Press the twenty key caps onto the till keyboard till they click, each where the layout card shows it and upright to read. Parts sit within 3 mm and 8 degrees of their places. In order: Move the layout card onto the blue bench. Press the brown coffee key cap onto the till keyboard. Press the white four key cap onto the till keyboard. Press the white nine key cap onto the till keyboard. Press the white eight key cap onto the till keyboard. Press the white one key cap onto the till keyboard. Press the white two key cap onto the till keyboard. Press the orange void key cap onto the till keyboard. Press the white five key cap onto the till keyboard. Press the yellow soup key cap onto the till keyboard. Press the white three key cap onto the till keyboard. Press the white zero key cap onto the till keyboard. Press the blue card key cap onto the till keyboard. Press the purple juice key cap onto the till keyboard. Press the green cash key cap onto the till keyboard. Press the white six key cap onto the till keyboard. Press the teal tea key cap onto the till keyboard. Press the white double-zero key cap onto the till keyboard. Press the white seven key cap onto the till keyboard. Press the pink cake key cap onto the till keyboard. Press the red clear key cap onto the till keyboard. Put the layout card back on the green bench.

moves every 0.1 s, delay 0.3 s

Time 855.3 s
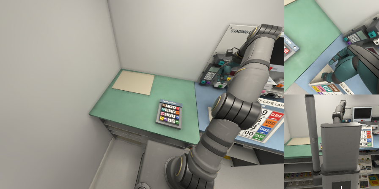C550 R605585344486587452524550583015t512520604i513559605m506536562e566560284

Rt500497501i500504501m499501504
Rt500488502i500512502m499504518
Rt500478501i501523501m498522536
Rt500475498i503524498m498541537
Rt500481497i505517497m499548523
Rm500529507
Rm501517500
hold
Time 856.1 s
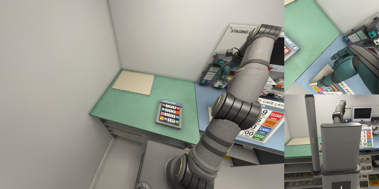C550 R605585344486587452524550583065t512496605i515584606m503564603e566560284

B500499500
B500493500
B499481500
B498467500
B498454499
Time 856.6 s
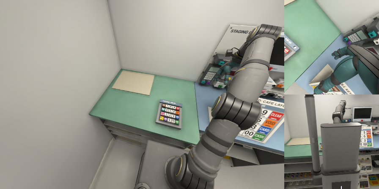C550 R605585344486587452524550583081t512489603i518589604m504589605e567559284

B498445499
B498439500
B497436500
B497436499
B497440499
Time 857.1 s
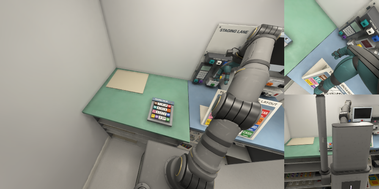C551 R606585344486587452524550583081t512489603i518589604m504590605e567560284

B498447500
B498457500
B499470500
B499484500
R497500501500500500500
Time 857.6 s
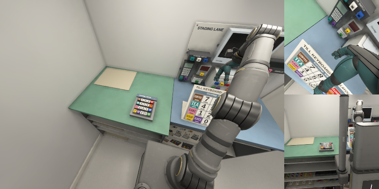C550 R605585344486587452524550583081t512489603i518589604m504590605e568560283

hold
hold
hold
R502503502t500501500i500499500m500499500
R506521511500503500500t500506501i500494501m500493500
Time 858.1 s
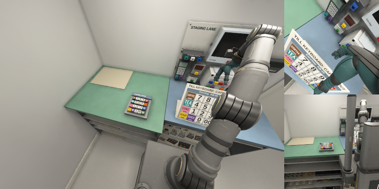C550 R605585344486587452524550583081t512489603i518589604m504590605e567559284

R511538520500505500500t500511501i500489501m500488500
R510536518t500515501i500486501m500488500
R505519510500502500500t500513500i500488500m500488500
R501504502t500512500i500489500m500488500
Rt500512500i500489500m500488500
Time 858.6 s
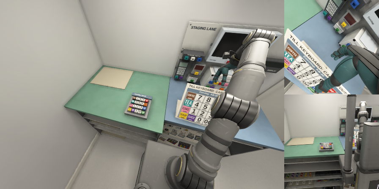C550 R608594348484586452527550582070t512498604i518580605m504581605e568562287

Rt500506500i500495500m500495500
Rt500504500i500495500m500495500
Rt501503500m500499500
Rt501514498i500490498m500495499
R500501499t500502500i500498500m499497500
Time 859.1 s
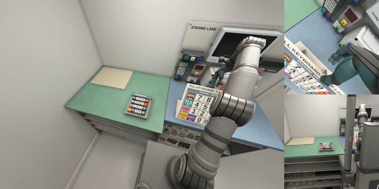C550 R608596349484587453528550582039t512514604i518565605m504566605e568563287

R499508494500501500500t500503500i500497500m499496500
R497517487500502500500m500496501
R496523483t500506499i500496499m500499500
R495524484t500499500i500499500m500499500
R496520488t500505499i500497499m500497499
